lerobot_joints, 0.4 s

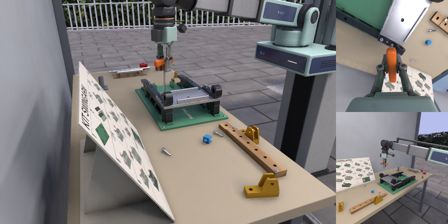R joints -14 98 134 134 0 -97 164, 752 176 1011, 2 1 -100, -50 87 0, 16. Torso joints 641. Base. Camera 1010 989 1237, -28 -86 -43, -95 32 -3
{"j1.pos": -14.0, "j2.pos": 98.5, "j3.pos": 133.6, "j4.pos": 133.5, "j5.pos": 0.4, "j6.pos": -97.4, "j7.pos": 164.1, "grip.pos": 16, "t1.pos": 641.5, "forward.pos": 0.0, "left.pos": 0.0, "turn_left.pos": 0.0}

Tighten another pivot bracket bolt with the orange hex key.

{"j1.pos": -13.7, "j2.pos": 99.1, "j3.pos": 135.5, "j4.pos": 135.5, "j5.pos": 0.9, "j6.pos": -98.3, "j7.pos": 133.6, "grip.pos": 0, "t1.pos": 641.5, "forward.pos": 0.0, "left.pos": -0.1, "turn_left.pos": 0.0}
